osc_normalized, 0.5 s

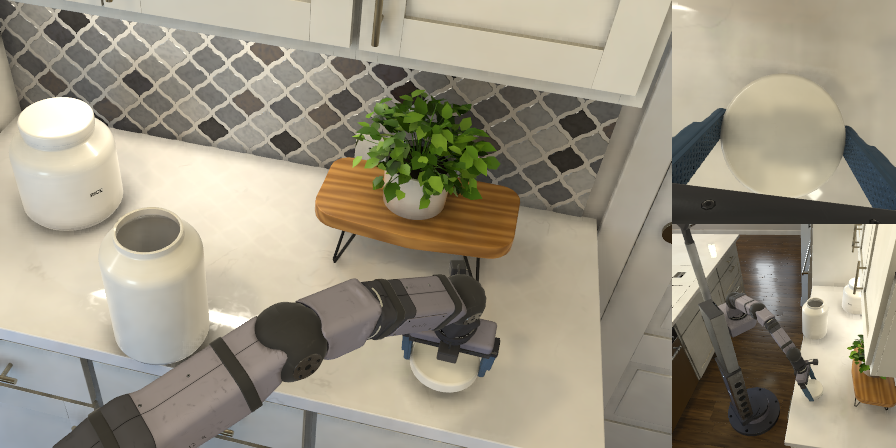R 148 -647 51, 23 -26 -94, -73 -69 1, 118. Camera -413 -4 1104, 61 -42 -67, -53 -85 6

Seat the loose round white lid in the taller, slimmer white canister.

[-0.001, -0.002, 0.249, 0.000, 0.000, 0.000, -0.56]
